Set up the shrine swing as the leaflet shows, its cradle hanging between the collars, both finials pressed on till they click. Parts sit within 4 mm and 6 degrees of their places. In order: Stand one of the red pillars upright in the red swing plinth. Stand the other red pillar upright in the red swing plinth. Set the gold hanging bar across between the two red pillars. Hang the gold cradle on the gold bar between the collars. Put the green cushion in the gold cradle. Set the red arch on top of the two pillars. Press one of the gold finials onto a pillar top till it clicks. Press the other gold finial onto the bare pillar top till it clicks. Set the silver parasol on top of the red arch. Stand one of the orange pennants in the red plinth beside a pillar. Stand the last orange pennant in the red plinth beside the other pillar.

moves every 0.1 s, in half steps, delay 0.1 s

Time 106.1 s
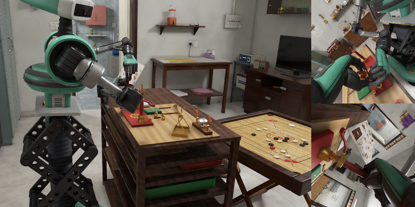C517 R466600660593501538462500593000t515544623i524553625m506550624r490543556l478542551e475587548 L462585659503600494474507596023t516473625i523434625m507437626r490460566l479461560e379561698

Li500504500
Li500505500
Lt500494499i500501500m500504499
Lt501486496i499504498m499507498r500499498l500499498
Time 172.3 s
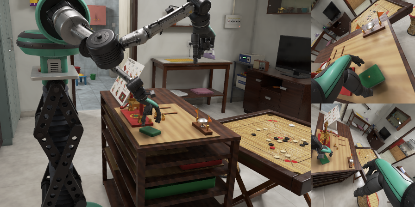C517 R541536520503600507533493594063t515494625i517602625m506542583r490540566l478539559e463525470 L498625584497600495430494429085t515503624i524404626m506403625r490460566l479461559e430553633

Ri498502499
Rm500500498
Rt500499500
hold
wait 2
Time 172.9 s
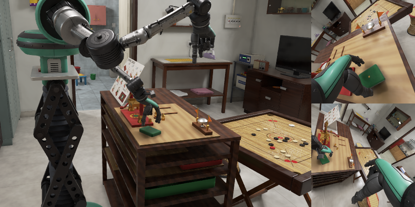C517 R541536520503600507533493594072t515488623i515605624m506543575r490540566l478539559e463525470 L498625584497600495430494429085t515503624i524404626m506403625r490460566l479461559e430553632

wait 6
R494508506500496498500 L502492510
R486522514500492496500 L506482522
R476540526500486492500 L514468540498502502500
R464558536500482488500 L518454556496504504500
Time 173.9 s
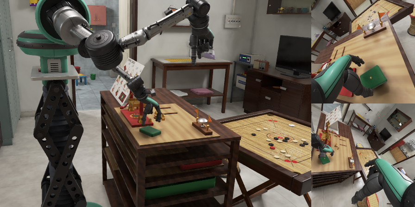C517 R539539521505600507529492595072t515488623i515605624m506543575r490540566l478539559e461527469 L499622587496600495429494429085t515503624i524404626m506403625r490460566l479461559e430552637

R456572544502476486500e460526480 L522444570496506506500e504472568
R450580550502472484500 L524436580496506506500e504466570
R450584550502472484500 L526434584496506506500e498466568
R450584550502472484500 L526434582496506506500e496464562
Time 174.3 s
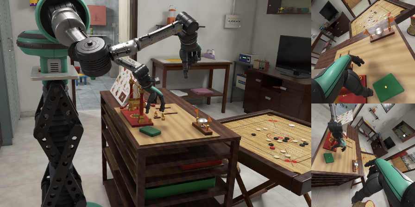C517 R530555531515598510510489599072t515488623i515605624m506543575r490540566l478539559e452534466 L504610602493599492427489433085t515503624i524404626m506403625r490460566l479461559e430546652

R450584550502472484500 L524434582496508506500
R450584550502472484500 L520434582496510506500
R450584548502472484500 L510436582496514502500
R448584548502472484500 L498436582498520496500
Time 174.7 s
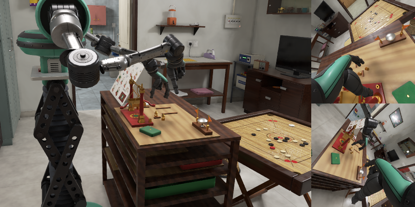C517 R520573542524596515488488598072t515488623i515605624m506543575r490540566l478539559e445543467 L508596620488599490423484438085t515503624i524404626m506403625r490460566l479461559e427539665

R448584550502472484500 L484436584498528494500
R448584550502472482500 L474436584498532492500
R450584548502472482500 L470438584498534490500e426460578
R450584548502472484500 L470438584498534488500
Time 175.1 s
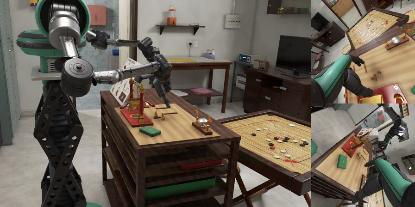C517 R509592553532592522466489593072t515488623i515605624m506543575r490540566l478539559e439550470 L505582638492599491411489456085t515503624i524404626m506403625r490460566l479461559e414532682

R452584548502474484500 L472438584498534488500
R450586548502474484500 L470440584498536490500
R450586548502472484500 L470438584498536490500
R452582546502472484500 L470438584496536490500
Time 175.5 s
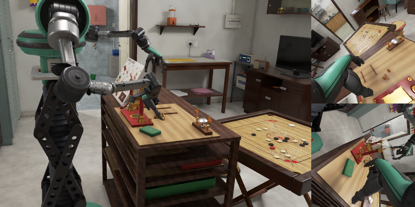C517 R498610564538587531447493584072t515488623i515605624m506543575r490540566l478539559e435558476 L499568656498600491402497481085t515503624i524404626m506403625r490460566l479461559e396523693

R456574542502474484500 L470440584498534490500
R462566538502478486500 L466440584498534490500
R472548528500484490500 L462442582500534492500
R482528516500490494500 L456446582502532492500
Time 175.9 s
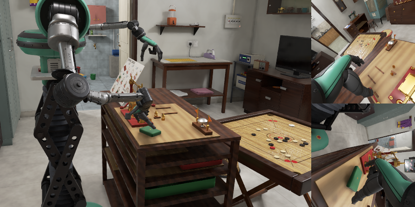C517 R490625573541583539432499573071t515488623i515605624m506543575r490540566l478539559e432563482 L492555674504599490400505506085t515503624i524404626m506403625r490460566l479461559e382516697

R492512506 L450450580504530494500
L444452578506530496500
L442452576506530498500
L444454576506528498500
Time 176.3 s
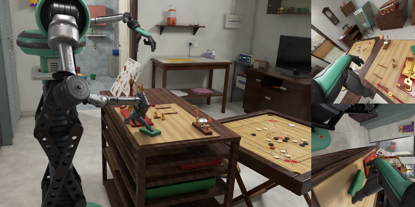C517 R488628575541582540430500571071t515488623i515605624m506543575r490540566l478539559e432563483 L481544691507600493405508528085t515503624i524404626m506403625r490460566l479461559e372511698

L448458570506524498500
L454464560506522498500
L468474542504516498500
L480484526502510500500
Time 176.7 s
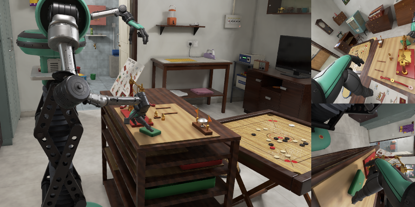C517 R488628575541582540430500571071t515488623i515605624m506543575r490540566l478539559e432563483 L470535706508600496411509545085t515503624i524404626m506403625r490460566l479461559e369508698

L492492512
hold
hold
L500500500
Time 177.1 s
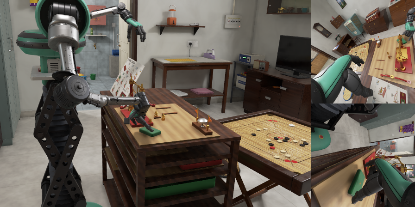C517 R488628575541582540430500571071t515488623i515605624m506543575r490540566l478539559e432563483 L469534708508600496412508548085t515503624i524404626m506403625r490460566l479461559e369508698

hold
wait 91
R504506504
R506514506
R510522510
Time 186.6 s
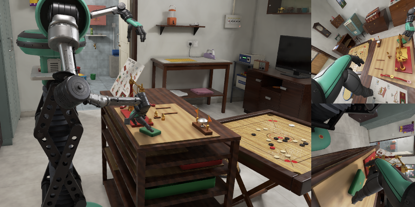C517 R489629575541582540430500571071t515488623i515605624m506543575r490540566l478539559e433564484 L469534708508600496412508547085t515503624i524404626m506403625r490460566l479461559e369508698

R514526514502500502500
R516526514
R512524512
R508516508
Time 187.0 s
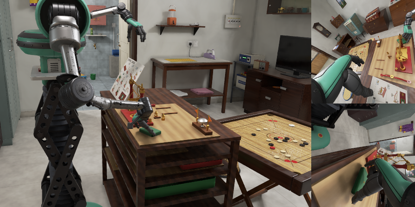C517 R492635578540582541430499571072t515488623i515605624m506543575r490540566l478539559e435566490 L469534708507600496412508547085t515503624i524404626m506403625r490460566l479461559e369508698

R504508504
R502504502
hold
hold
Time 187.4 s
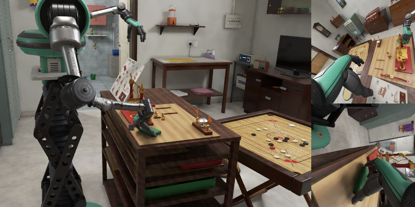C517 R492636579540582541430499571073t515487623i515606623m506543575r490540566l478539559e435567491 L468534708508600496412508547085t515503624i524404626m506403625r490460566l479461559e369508698

Rt500504502i500492503
Rt500509503i500487504m500500499r500500499
Rt500510503i500486504m500500497r500500497l501501498
Ri501487503
Ri501489503m500500497r500500497l501500497
